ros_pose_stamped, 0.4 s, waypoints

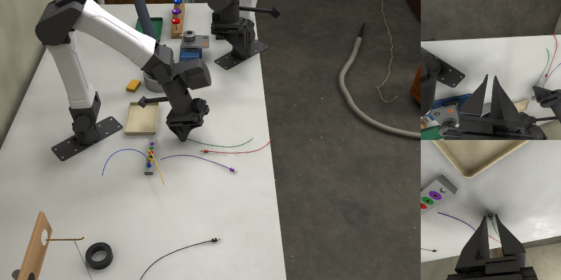R 247 -103 814, 30 16 -94, -51 86 -2, 20. L 173 198 919, 18 -15 -97, 55 -80 23, 13. Camera 974 -610 1701, -54 45 -72, 66 76 -2
right_pose: {position: {x: 0.2467, y: -0.1025, z: 0.8144}, orientation: {x: -0.262, y: 0.949, z: 0.036, w: 0.170}}
right_gripper: {position: 0.0196}
left_pose: {position: {x: 0.1730, y: 0.1979, z: 0.9190}, orientation: {x: 0.947, y: 0.299, z: 0.065, w: 0.101}}
left_gripper: {position: 0.0134}

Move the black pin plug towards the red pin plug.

right_pose: {position: {x: 0.2492, y: -0.1025, z: 0.8308}, orientation: {x: -0.258, y: 0.951, z: 0.033, w: 0.168}}
left_pose: {position: {x: 0.1732, y: 0.1978, z: 0.9192}, orientation: {x: 0.946, y: 0.302, z: 0.060, w: 0.101}}
